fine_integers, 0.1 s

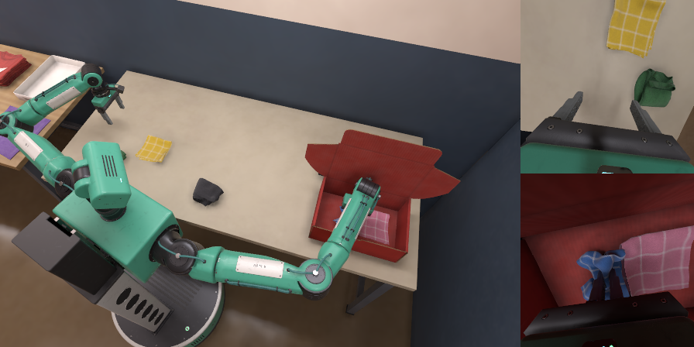R 588 -634 848, 0 1 -100, 26 -96 -1, 9. L 419 451 960, 1 -9 -100, -97 -26 1, 90. Base. Camera -82 -613 2019, 46 28 -84, 53 -85 1
58797,-63415,84794,-31029,-4140,-37,861,41864,45109,96020,24464,-18705,980,8987,0,0,0

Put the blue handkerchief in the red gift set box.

58774,-63615,84297,-31042,-4144,-24,546,41880,45113,96010,24457,-18700,992,8987,-4,17,-3
